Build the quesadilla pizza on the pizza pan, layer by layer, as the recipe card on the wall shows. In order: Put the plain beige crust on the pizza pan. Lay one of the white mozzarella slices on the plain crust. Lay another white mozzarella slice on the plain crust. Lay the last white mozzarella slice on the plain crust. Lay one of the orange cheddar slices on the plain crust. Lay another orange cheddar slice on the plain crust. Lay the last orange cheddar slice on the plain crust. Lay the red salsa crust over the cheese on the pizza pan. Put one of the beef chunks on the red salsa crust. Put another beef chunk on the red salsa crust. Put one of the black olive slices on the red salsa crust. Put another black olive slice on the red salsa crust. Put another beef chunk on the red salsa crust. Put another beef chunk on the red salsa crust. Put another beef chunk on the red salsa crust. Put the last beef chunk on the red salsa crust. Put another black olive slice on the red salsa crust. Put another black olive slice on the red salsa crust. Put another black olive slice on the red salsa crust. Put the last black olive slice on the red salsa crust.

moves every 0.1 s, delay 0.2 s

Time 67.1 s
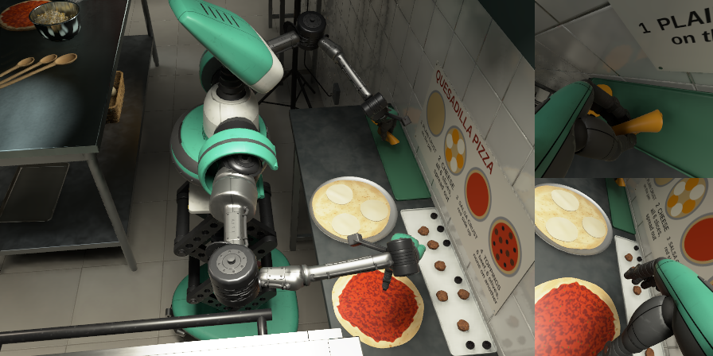C547 R574749408500600500543500590096t515488623i521606624m504606625r487607622l472604602e484705376 L598777553502600502439502421004t515463625i521444626m504444626r490460563l479461557e534703599

L476502454e514502470
L476501454e513503469
L476502454e512505467
L476503454e511507464
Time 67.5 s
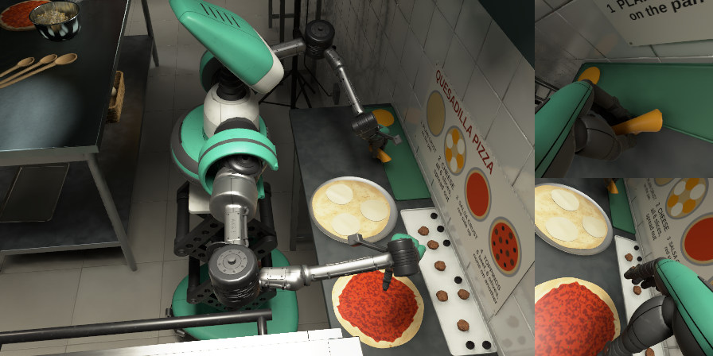C547 R574749408500600500543500590096t515488623i521606624m504606625r487607622l472604602e484705376 L587778533502600502439502421004t515463625i521444626m504444626r490460563l479461557e540705587

L477502455e509508463
L480507460499500501500e506510466
L483513467e504511470
L488515478
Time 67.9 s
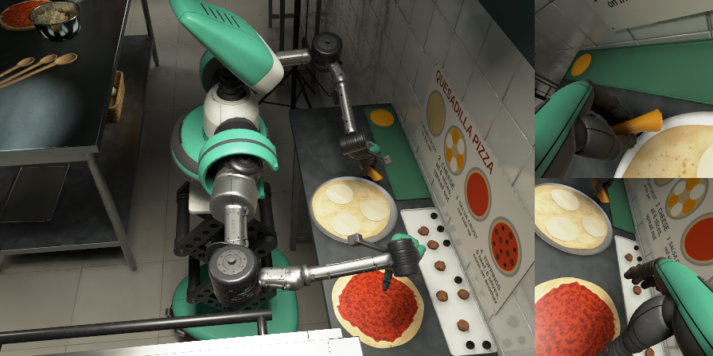C547 R574749408500600500543500590096t515488623i521606624m504606625r487607622l472604602e484705376 L577779513502600502439502421004t515463625i521444626m504444626r490460563l479461557e545708572

L494516488500500500500
L499510496
hold
hold
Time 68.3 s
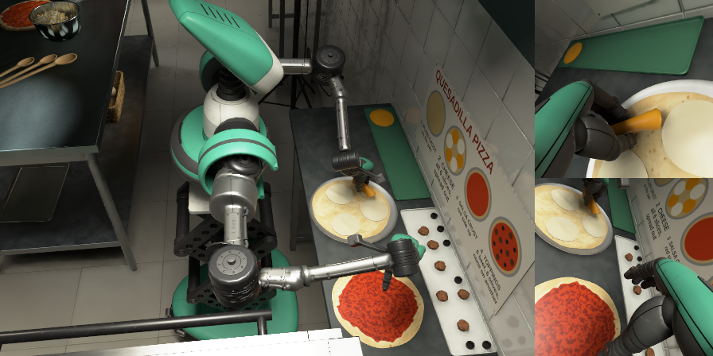C547 R574750407500600500543500590096t515488623i521606624m504606625r487607622l472604602e484705376 L572785503501600501439502420004t515463625i521444626m504444626r490460563l479461557e546712563

L499499500
Lt500502500i502497500m502498500r500500502l500500502
L500499500t500508500i502492500m502492500
Lt500515499i502487500m502487500r500500502
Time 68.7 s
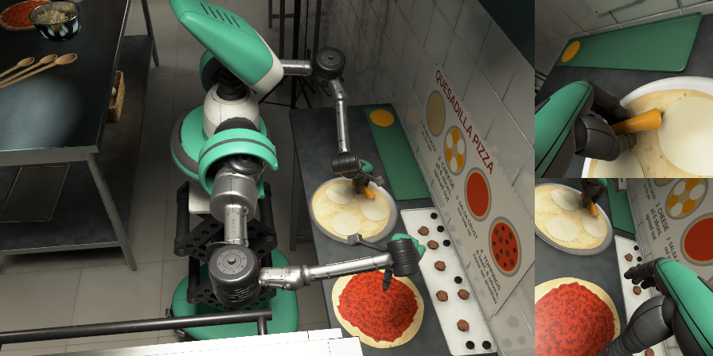C547 R574749408500600500543500590096t515488623i521606624m504606625r487607622l472604602e484705376 L572786503501600501439502420004t515463625i521444626m504444626r490460563l479461557e546713562

Lt500517500i501484500m501483500l500500502
Lt500517500i500483500m501483500r500500501
Lt500517500i500482500m500482500
Lt500517500i500482500m500483500
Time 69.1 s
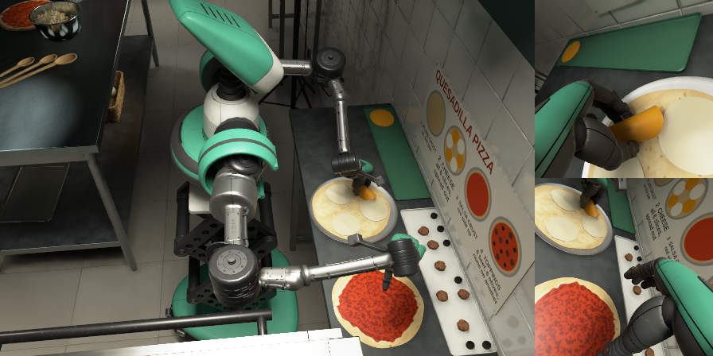C547 R574749408500600500543500590096t515488623i521606624m504606625r487607622l472604602e484705376 L572786503501600501439502420030t515476624i524431626m506431626r490460565l479461559e546713562

Lt500517500i500483500m500483500
hold
hold
Lm500499499
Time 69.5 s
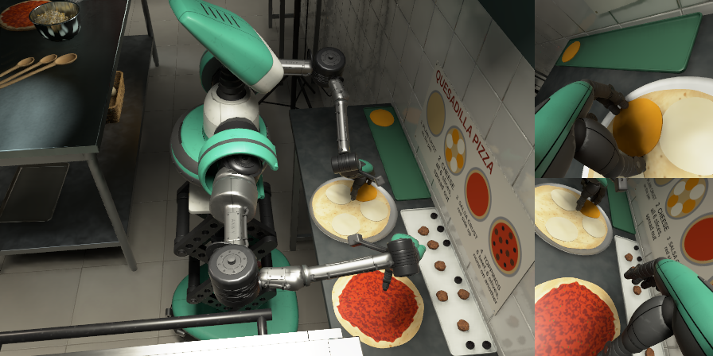C547 R574749408500600500543500590096t515488623i521606624m504606625r487607622l472604602e484705376 L572786503501600501439502420074t515498625i524408626m506409626r490460566l479461560e546713562

L500499500
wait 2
L500499500
hold
L500497501
L501487507
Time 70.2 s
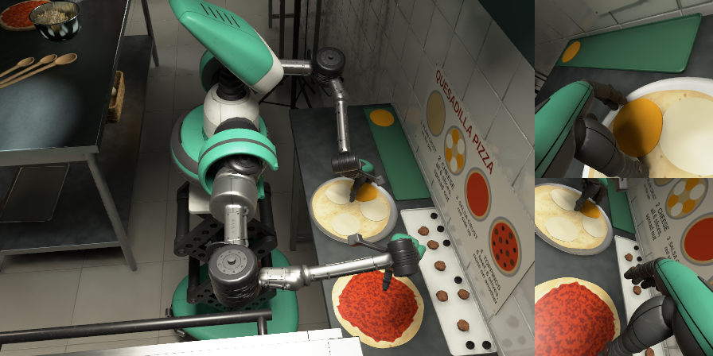C547 R574749408500600500543500590096t515488623i521606624m504606625r487607622l472604602e484705376 L572785503501600501439502420085t515504625i524403626m506403625r490460566l479461560e546713562

L504479515
L510481531499504501500
L515488545498508503500e491485548
L517495554497509504500e485487556
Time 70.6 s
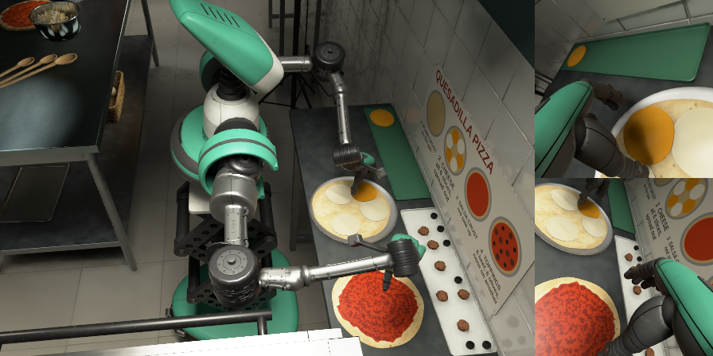C547 R574750407500600500543500590096t515488623i521606624m504606625r487607622l472604602e484705376 L573780507501600501439501421085t515504625i524403626m506403625r490460566l479461560e546710566

L518499555497509503500e480491556
L518500555497510503500e476493552
L517500554497510504500
L518500555498510503500
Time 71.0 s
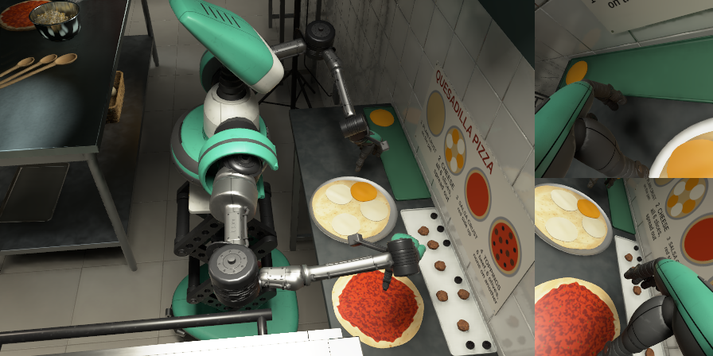C547 R574749408500600500543500590096t515488623i521606624m504606625r487607622l472604602e484705376 L581778529496600497429495430085t515504625i524403626m506403625r490460566l479461560e540705588

L518501555498509503500
L518500555497509503500e469500535
L517500554497510503500e470498529
L516501551497509503500
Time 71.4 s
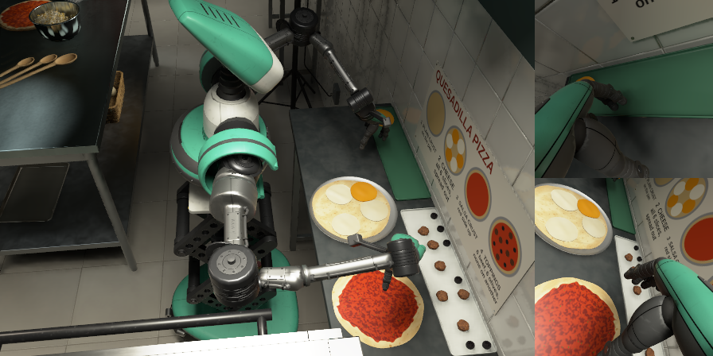C547 R574749408500600500543500590096t515488623i521606624m504606625r487607622l472604602e484705376 L588778552490599494420488441085t515504625i524403626m506403625r490460566l479461560e528704607

L515502546498508502500
L511508534499505502500
L508508522
L504506510
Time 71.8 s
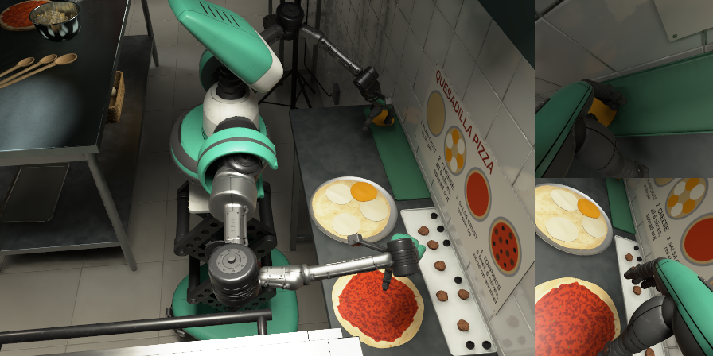C547 R574750408500600500543500590096t515488623i521606624m504606625r487607622l472604602e484705376 L595779573485598492414483452085t515504625i524403626m506403625r490460566l479461560e517705618

L501502503
hold
hold
hold
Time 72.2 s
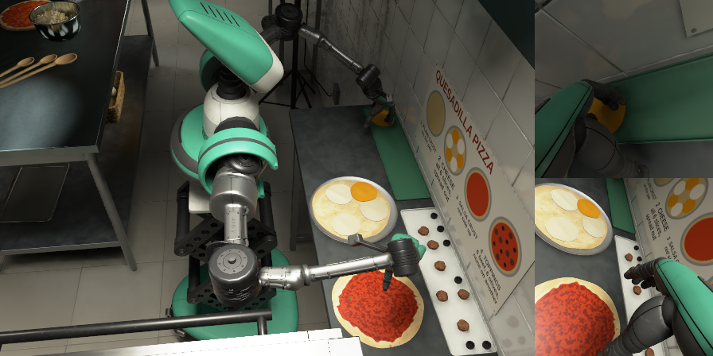C547 R574750408500600500543500590096t515488623i521606624m504606625r487607622l472604602e484705376 L596782577484598492414482453085t515504625i524403626m506403625r490460566l479461560e515706619

L500500500
L500502500
L500504500
L501506501
L501506501
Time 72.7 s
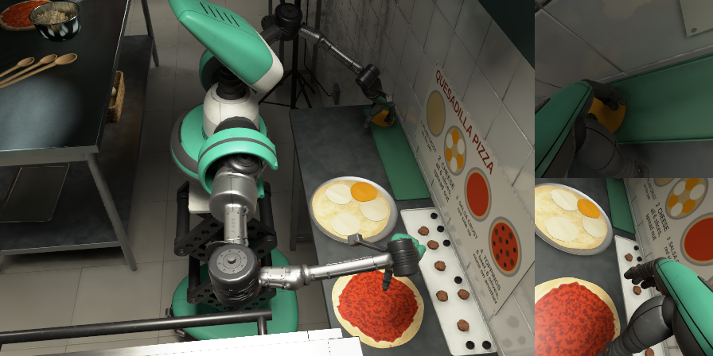C547 R574749408500600500543500590096t515488623i521606624m504606625r487607622l472604602e484705376 L596782577484598492414482453085t515504625i524403626m506403625r490460566l479461560e515706619

L501505500
L500505500
L500505500
L500505500
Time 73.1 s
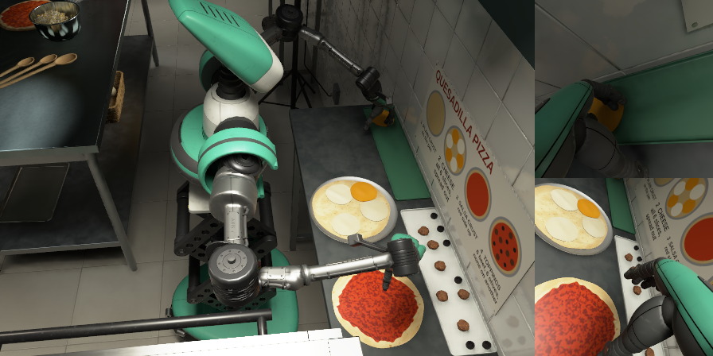C547 R574749408500600500543500590096t515488623i521606624m504606625r487607622l472604602e484705376 L596784577484598492414482453085t515504625i524403626m506403625r490460566l479461560e516707618

L500505500
L500505500
L500499500
L499499500m500499501
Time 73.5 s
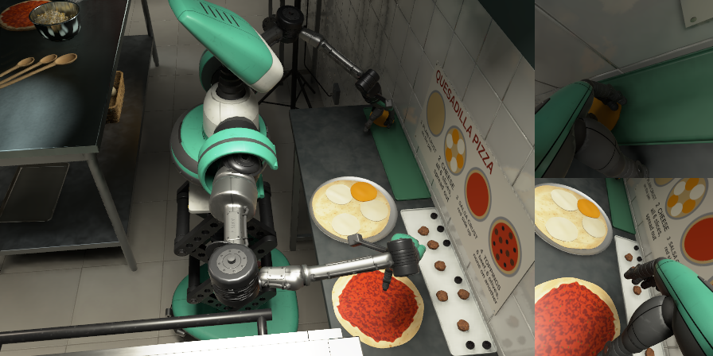C547 R574749408500600500543500590096t515488623i521606624m504606625r487607622l472604602e484705376 L597786577485598492414482453085t515504625i524403626m506404625r490460566l479461560e516708618

Lm500499501
hold
hold
hold
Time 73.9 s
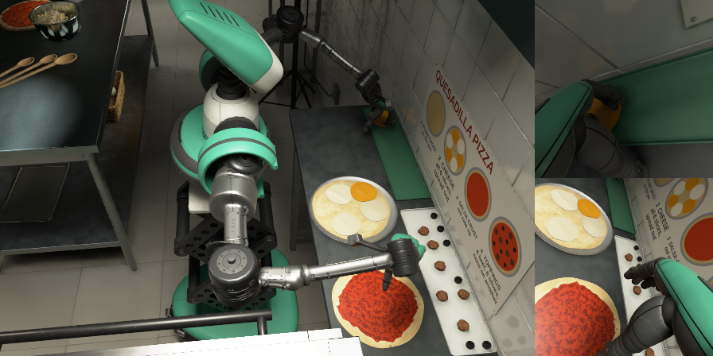C547 R574749408500600500543500590096t515488623i521606624m504606625r487607622l472604602e484705376 L597786577485598492414483453085t515504625i524403626m506403625r490460566l479461560e516708618

L501501491t500501500i500499500m500498500
L502501481
L502501471500500500500
L503501465
L503501462
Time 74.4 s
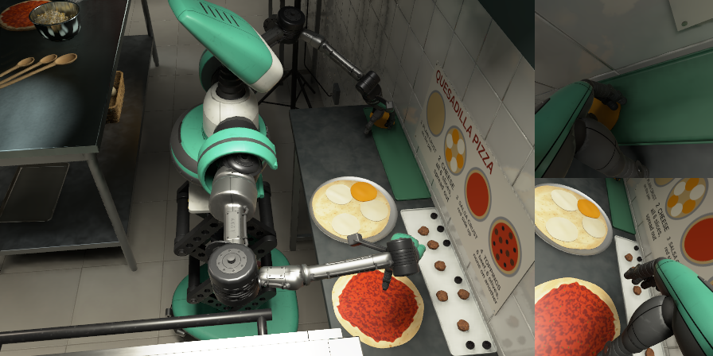C547 R574749408500600500543500590096t515488623i521606624m504606625r487607622l472604602e484705376 L597786574485598492414483452088t515504625i524402626m506401625r490460566l479461560e518708617

L503501463m501501500e520499480
L502501468e517498482
L502500476499500500500
L504494493501494498500m502502501
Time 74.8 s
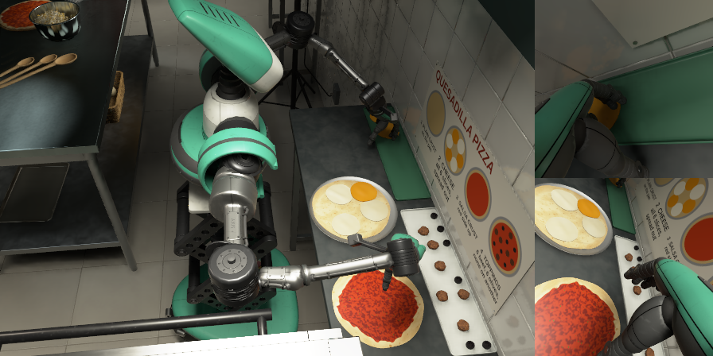C547 R574749408500600500543500590096t515488623i521606624m504606625r487607622l472604602e484705376 L598786559485599492414483452088t515505625i524402626m505400625r490460566l479461560e526709610

L506489508503488495500
L508489518505485493500m500501500
L509495523506484493500
L510499524506483493500
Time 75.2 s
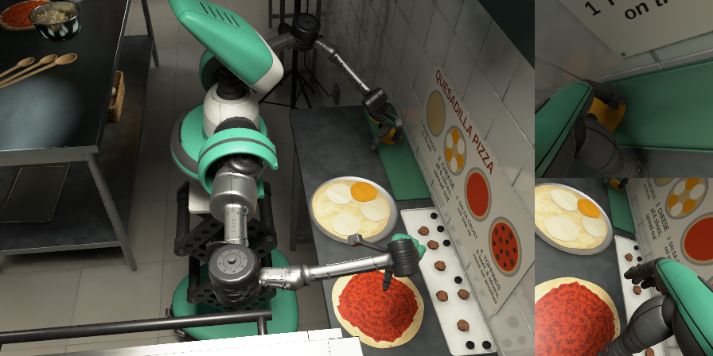C547 R574750407500600500543500590096t515488623i521606624m504606625r487607622l472604602e484705376 L600784555489599493418487445088t515505625i524402626m507402626r490460566l479461560e529708606

L510502524505484494500
L510503522503490496500e502501498
L509504519502496498500e500499500
L505502511
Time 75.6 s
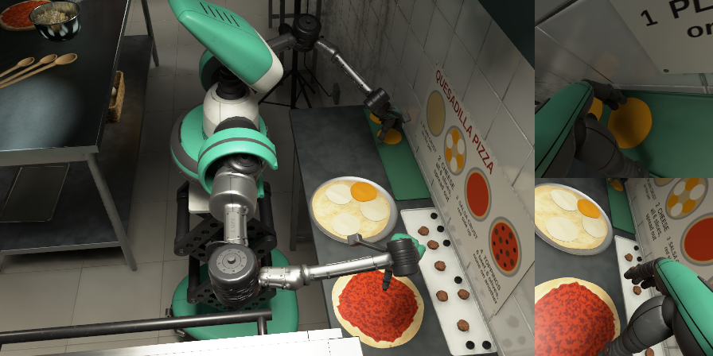C547 R574749408500600500543500590096t515488623i521606624m504606625r487607622l472604602e484705376 L604783565500600500433500426087t515505625i524402626m507403625r490460566l479461560e530709605

L501500504
hold
hold
L500500500
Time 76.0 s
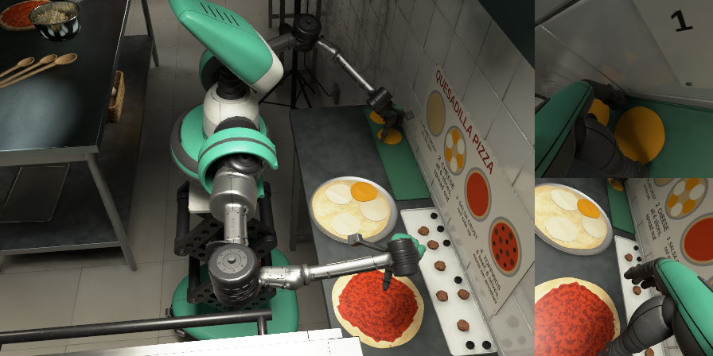C547 R574749408500600500543500590096t515488623i521606624m504606625r487607622l472604602e484705376 L607784570502600502435502424087t515505625i524402626m507403625r490460566l479461560e530708605

L500502501500499500500
L500504502500497500500
L501505502500497500500
L501505502500497500500
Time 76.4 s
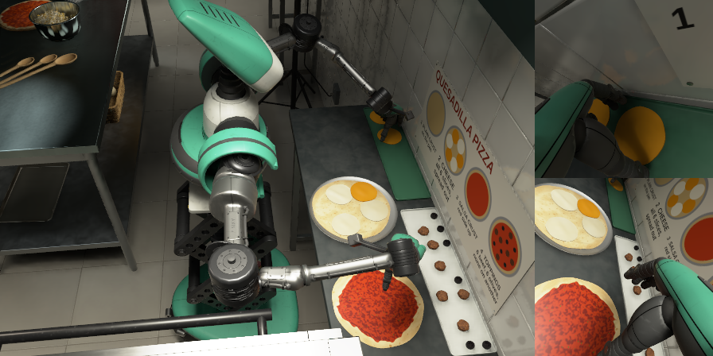C547 R574749408500600500543500590096t515488623i521606624m504606625r487607622l472604602e484705376 L607785570501600502436502423087t515505625i524402626m507403625r490460566l479461560e530708605

L501505501500497500500
L500505501
L500505500
L500505500
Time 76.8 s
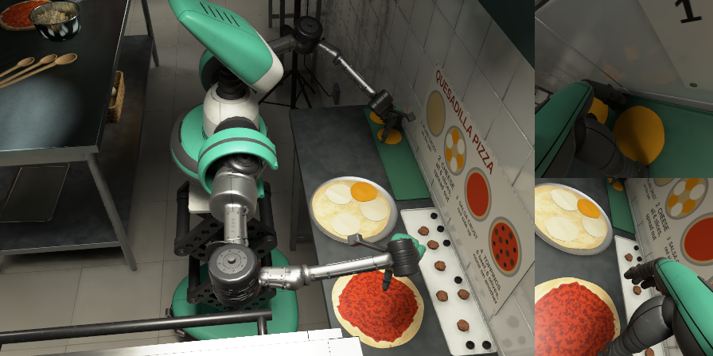C547 R574749408500600500543500590096t515488623i521606624m504606625r487607622l472604602e484705376 L607787571501600502440502420087t515505625i524402626m507403625r490460566l479461560e531710604

L500505500
L500505500
L499500500
L499499500t501499500
